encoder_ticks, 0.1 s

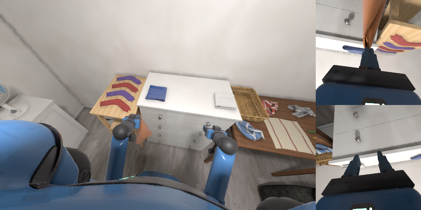R joints 9 -14 139 6 -80 -7, 474 -252 427, 70 0 -71, 0 100 0, 52. L joints 1 -20 145 0 -75 0, 451 221 454, 76 1 -65, -1 100 0, 3. Torso joints 701. Base. Head 11 52. Camera 119 13 1057, 60 12 -79, 20 -98 0
2146,1886,3624,2116,1141,1968,52,2062,1817,3701,2052,1197,2045,3,701,0,0,2048,2178,2635

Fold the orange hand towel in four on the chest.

2149,1877,3634,2118,1142,1966,52,2060,1807,3710,2051,1200,2046,0,701,-1,-46,2047,2179,2635
